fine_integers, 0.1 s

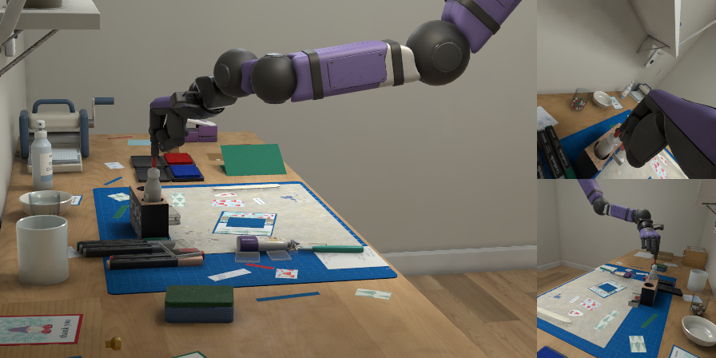R 233 626 900, 23 24 -94, 84 44 32, 0, tips 21 45 80, 18 49 119, 6 37 87, -9 31 78, -19 32 71. Camera -1268 766 1240, 95 -21 -25, -21 -98 2
23270,62558,89969,15360,25999,5127,0,2115,4455,8014,1821,4897,11903,577,3668,8701,-856,3111,7835,-1917,3225,7059

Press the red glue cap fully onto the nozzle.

23814,62819,89767,15352,26012,5073,0,2058,4461,7999,1838,4825,11888,587,3664,8710,-853,3103,7809,-1904,3225,7053
